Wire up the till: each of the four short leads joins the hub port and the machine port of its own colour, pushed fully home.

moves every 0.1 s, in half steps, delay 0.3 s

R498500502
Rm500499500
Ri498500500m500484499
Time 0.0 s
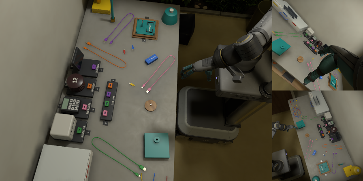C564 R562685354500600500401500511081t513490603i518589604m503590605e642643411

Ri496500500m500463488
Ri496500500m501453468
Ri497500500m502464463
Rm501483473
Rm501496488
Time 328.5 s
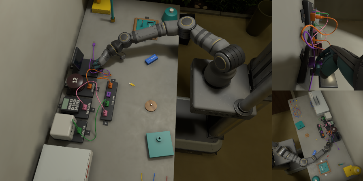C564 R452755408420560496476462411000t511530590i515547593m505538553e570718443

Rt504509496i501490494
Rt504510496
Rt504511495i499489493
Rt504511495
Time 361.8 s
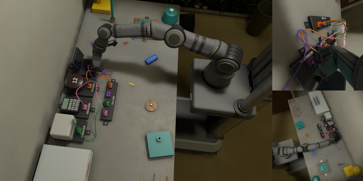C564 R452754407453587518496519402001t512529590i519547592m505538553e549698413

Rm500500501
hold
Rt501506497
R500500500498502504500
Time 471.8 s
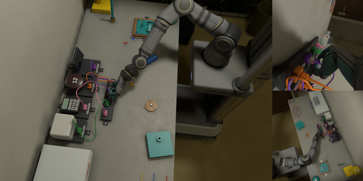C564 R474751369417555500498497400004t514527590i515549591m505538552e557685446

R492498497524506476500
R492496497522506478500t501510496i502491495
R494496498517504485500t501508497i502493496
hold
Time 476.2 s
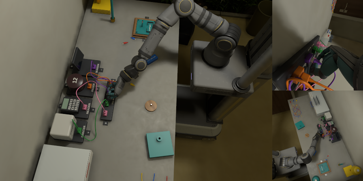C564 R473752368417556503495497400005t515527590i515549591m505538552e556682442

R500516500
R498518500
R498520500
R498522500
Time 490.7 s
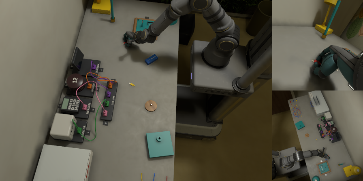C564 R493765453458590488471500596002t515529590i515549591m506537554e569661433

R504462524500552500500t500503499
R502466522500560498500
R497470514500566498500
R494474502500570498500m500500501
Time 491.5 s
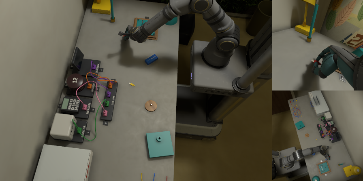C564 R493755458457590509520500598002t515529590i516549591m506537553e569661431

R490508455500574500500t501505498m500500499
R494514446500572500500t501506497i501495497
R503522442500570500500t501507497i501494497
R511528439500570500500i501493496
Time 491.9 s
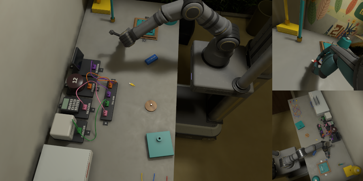C564 R490754454464590525556500583002t515529590i516549591m506537554e561669428

R519532438500566500500i501494497
R524536444500562500500t500504498i500496498
R523538456500552500500t500503499i500497499
R518540471500542500500
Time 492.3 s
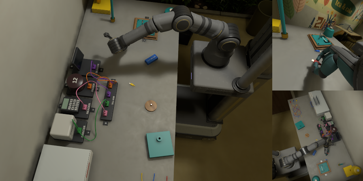C564 R491758445475590536583500556002t515529590i515549591m506537553e553682424

R511530485500528500500
R506518494t500504498i501496498m500500501
hold
hold
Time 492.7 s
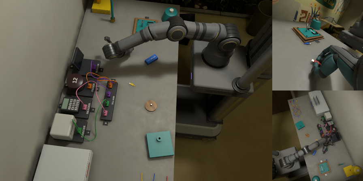C564 R495763438486590542595500531002t515529590i515549591m506537553e549694420

hold
hold
Ri500495498
Rt501505498i501494498m500500499
Rt501506497i501494497
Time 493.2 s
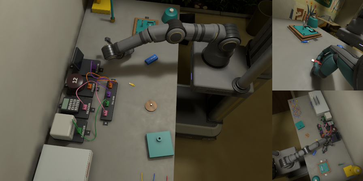C564 R495765438488590542596500527002t515529590i516549591m506537554e549698420

Rt501508497i502493497
Rt500507497i501494497
Rt500504498i500496498
Rt500503499i500497499
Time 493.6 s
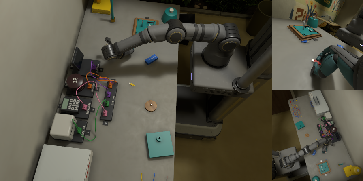C564 R495765438488590542596500527002t515529590i515549591m506537553e549698420

Rt500501500i500499500
R500498500t501500500i501500500
Rt500499500i500501500
R500494500t500498500i500502500
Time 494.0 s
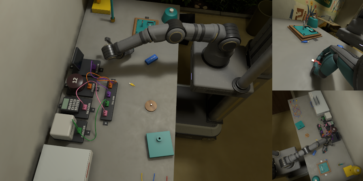C564 R495765438488590542596500527002t515529590i515549592m506537553e549698420

R508480501t500497500i500503500
R518462505500498500500t500494500i500507500m500500502
R537446511496486498500t499489501i499511500m500499505
R552440518492472497500t498486501i498514500m500500505
R556442526487454493500t497489500m500500505
R555448530485442491500i498506499m500500505
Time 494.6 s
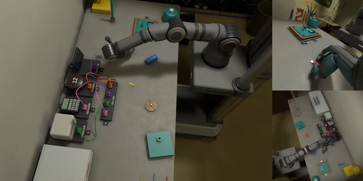C564 R496763437488590542596500527006t515527590i516552592m506537553e549695421

R553454530483432489500t499497499
R555458530483428485500
R556462528483426483500
R558466527484426481500
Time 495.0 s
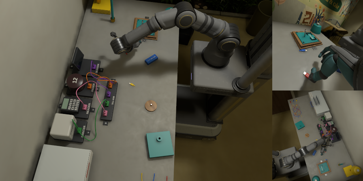C564 R503754440483592535589500546027t513512591i514566592m506537560e557676425

R556470528486426481500m500500501
R554474528488426481500
R548478526490426479500
R542480527492426479500
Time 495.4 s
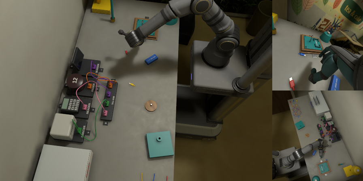C564 R510748444479596520569500573028t513511590i513567591m506537562e569660429

R534484527494426476500
R526488530496426476500
R516494531498426476500
R507498532502426478500
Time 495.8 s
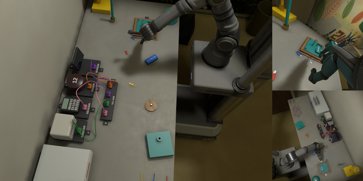C564 R518745447484598506535500594028t513511590i513567591m506537562e582651430

R496502530504426478500
R486506529506426479500
R476512528506426479500
R466516527508426479500
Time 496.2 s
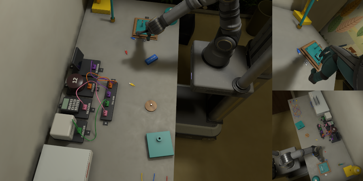C564 R523743452496600500491500600028t513511590i513567591m506537562e591647430

R458522523511426481500
R449526520513424483500
R443530515515426485500
R441534511517428487500
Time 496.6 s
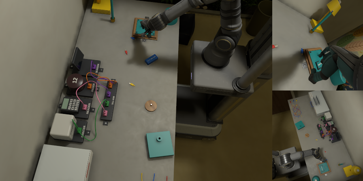C564 R520744457507600504453500588028t513511590i513567591m506537562e592647431

R444536506517434489500
R452540504515440491500
R464544503511450493500
R474546502510462495500
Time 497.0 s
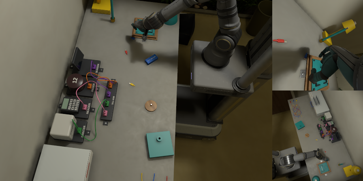C564 R512749460513598515422500563028t513511590i513567591m506537562e587650435

R484534501
R492520501
hold
hold
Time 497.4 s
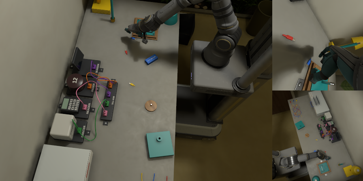C564 R506755460511596526408500538028t513511590i513567591m506537562e581653438

hold
hold
hold
hold
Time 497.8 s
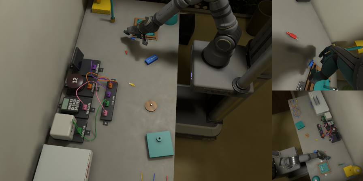C564 R505758461510595528406500534028t513511590i513567591m506537562e579655439

hold
R500518506
R501536510
R501542510
R501536508
R500524504
R500518502
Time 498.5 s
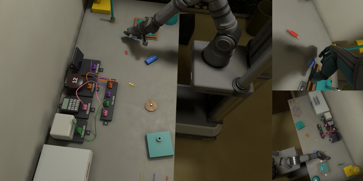C564 R505761461510595528406500534028t513511590i513567591m506537562e578656440

hold
hold
Ri500501501
hold
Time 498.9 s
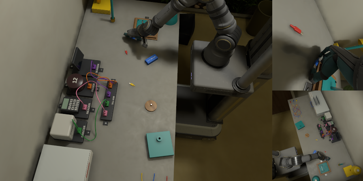C564 R505765462510595528406500534028t513511590i513567591m506537562e575658441

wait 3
Rt501505500i500496501
hold
R500504500i501495501
Ri501495500
R502504500t500502500
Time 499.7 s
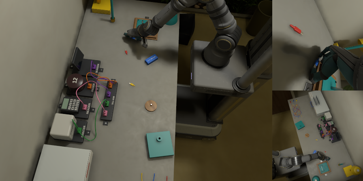C564 R505765462510595528406499534026t513513590i513567591m506537562e575658441

Ri500495500
Ri500496501
Rt501502500i501496501
Rt500499500i500499500
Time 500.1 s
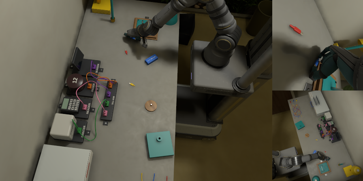C564 R505765462510595528406499534020t513517590i514562591m506537562e575658441

Rt500501499i500498499m500500498
Rt500502499i500497499m500500497
Rt500503500i500496500
Rt500503500m500500497
R500500500m500500497
R502498498t501503499i501496499
R501496492500504500500t501504499
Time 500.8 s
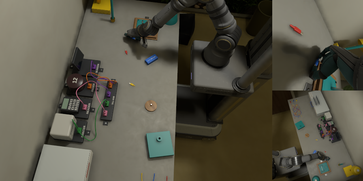C564 R505765462510595528406500534018t513518590i514560591m506537560e575658441

R501496486500508500500
R498496480500518500500i500495499m500500499
R498498476500528500500m500500498
R498498472500540500500i500496499
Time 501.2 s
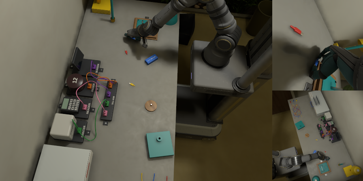C564 R505764461510596528406500535018t514518590i514560591m506537557e575658441

R500500470500546500500t500502499i501497499
R502500470500550500500
R502500470500550500500
R500500472500552498500i500497499m500500501
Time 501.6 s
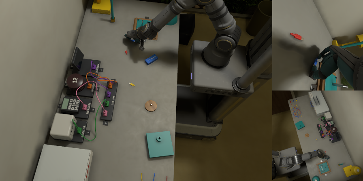C564 R505764458514596526413499549017t514518590i514559591m506537555e574658439

R500500472500552498500
R500500474500552498500
R500500476500552500500
R500500478500552500500t500501500
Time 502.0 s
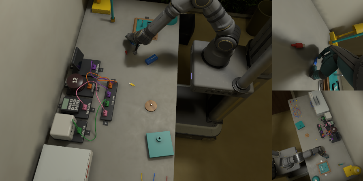C564 R505764453520596521429500570017t514519590i514560591m506537556e570661436

R500500480500550500500
R501500482500550500500
R501500484500550500500
R501502488500550500500t500503499i501496499
